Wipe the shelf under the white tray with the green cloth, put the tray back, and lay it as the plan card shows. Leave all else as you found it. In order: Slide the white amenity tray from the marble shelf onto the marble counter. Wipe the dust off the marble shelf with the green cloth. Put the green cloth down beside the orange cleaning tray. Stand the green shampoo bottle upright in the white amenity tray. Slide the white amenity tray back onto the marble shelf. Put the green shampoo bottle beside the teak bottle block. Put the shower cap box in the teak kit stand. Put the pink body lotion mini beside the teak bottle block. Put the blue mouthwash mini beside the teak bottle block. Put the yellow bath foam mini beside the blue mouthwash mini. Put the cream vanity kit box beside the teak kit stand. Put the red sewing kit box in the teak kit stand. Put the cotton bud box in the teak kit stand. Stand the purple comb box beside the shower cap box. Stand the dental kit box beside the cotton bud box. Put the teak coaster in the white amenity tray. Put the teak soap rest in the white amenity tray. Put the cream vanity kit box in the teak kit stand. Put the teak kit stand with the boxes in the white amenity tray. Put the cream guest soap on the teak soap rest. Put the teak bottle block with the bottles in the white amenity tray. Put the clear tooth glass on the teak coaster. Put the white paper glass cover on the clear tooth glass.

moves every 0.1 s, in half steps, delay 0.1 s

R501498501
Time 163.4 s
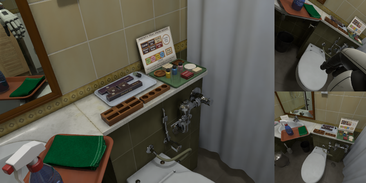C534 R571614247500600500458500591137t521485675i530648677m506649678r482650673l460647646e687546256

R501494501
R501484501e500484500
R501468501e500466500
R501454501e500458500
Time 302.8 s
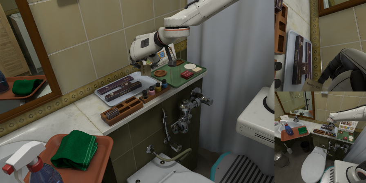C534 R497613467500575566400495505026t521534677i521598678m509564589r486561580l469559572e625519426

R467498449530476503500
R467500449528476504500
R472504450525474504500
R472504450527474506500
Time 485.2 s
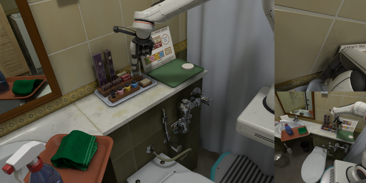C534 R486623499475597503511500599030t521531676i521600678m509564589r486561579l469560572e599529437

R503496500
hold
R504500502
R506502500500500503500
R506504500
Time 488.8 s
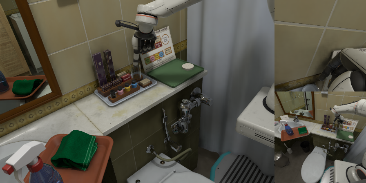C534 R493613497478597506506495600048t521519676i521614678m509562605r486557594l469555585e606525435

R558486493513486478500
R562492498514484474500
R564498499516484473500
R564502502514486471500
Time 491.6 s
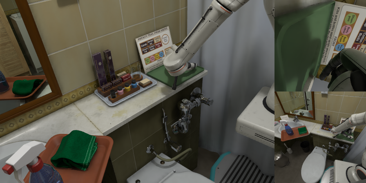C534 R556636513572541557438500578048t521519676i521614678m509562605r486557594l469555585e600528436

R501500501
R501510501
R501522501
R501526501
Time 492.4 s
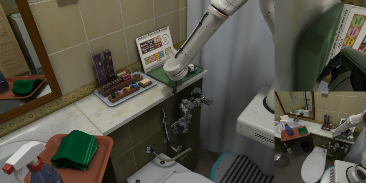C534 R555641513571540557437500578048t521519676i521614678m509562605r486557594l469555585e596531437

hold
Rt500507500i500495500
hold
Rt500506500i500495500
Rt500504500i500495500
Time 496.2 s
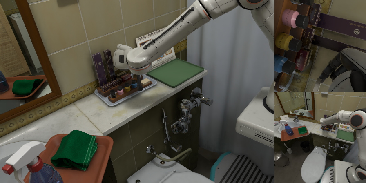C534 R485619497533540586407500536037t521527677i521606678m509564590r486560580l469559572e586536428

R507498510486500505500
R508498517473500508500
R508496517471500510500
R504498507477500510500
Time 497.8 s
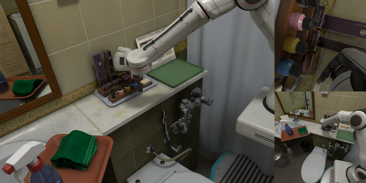C534 R485623497533542585407502536037t521527677i521606678m509564590r486560580l469559572e584538429

hold
hold
Rt500504500i501496500
Rt501500500i500499500
Rt500499500i500501500
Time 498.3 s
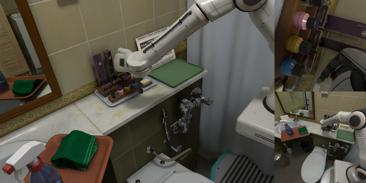C534 R485623497533541585407501536039t522526677i521607678m509564590r486560580l469559572e584538429

Rt500498500i500502500
Rt500498500i500502500
Rt500497500i500503500
Rt500493500i500508500m500499506r500500504l501497503
Rt500490500i500510500m500499508r500498505l501497505
Rm500500508r501496506l501497508
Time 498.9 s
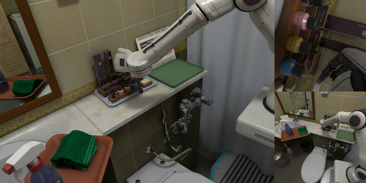C534 R485623497533541585407501536051t521518677i521616678m509563595r486559583l469557575e584538429

R503498500t500496500m499500508r500498507
Rm499499507r500500506l501500505
Rm500499505r500501505l500500503
R502488496r500500503l500500503
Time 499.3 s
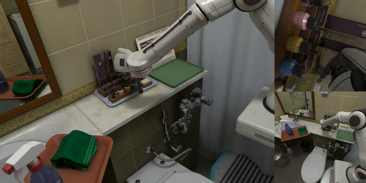C534 R485623497533541585407501536056t521514677i521619678m509562604r486557591l470556583e584538429

R499470490m500500501r500500503
R507454483
R525446477
R555452475
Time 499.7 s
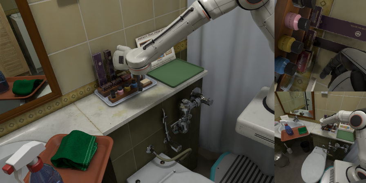C534 R487615494533541585407501535056t521514677i521619678m509562605r486557594l469556584e589534427

R582464477
R600478480
R604484482
R606488483
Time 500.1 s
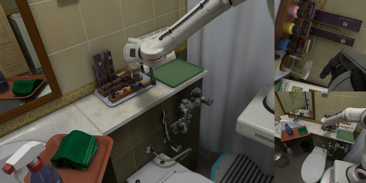C534 R504610490532541585406501535056t521514677i521619678m509562605r486557594l469556584e607525426

R607490484
R608492486
R607492484
R600494486
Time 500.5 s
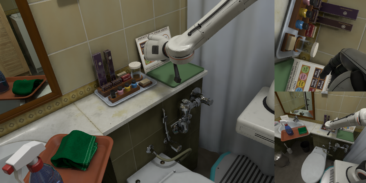C534 R527608487531541586406500534056t521514677i521619678m509562605r486557594l469556584e627519425

R591494488
R574492490
R557492492
R539496495
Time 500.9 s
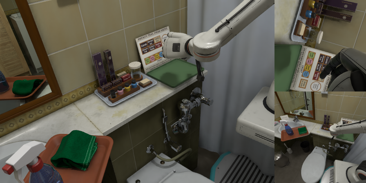C534 R545606484532541586406500534056t521514677i521619678m509562605r486557594l469556584e644518426

hold
hold
hold
hold
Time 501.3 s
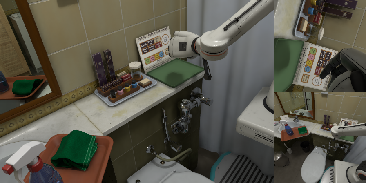C534 R548606483533541585407501535056t521514677i521619678m509562605r486557594l469556584e645518426

hold
hold
hold
hold
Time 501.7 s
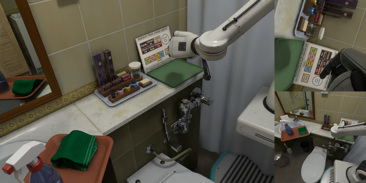C534 R548606483533541585407501536056t521514677i521619678m509562605r486557594l469556584e645518426

hold
hold
hold
hold
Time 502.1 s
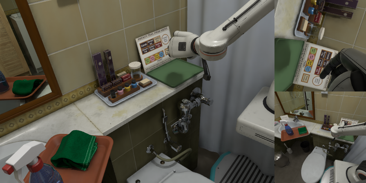C534 R548606483533541585407501536056t521514677i521619678m509562605r486557594l469556584e645518426

done
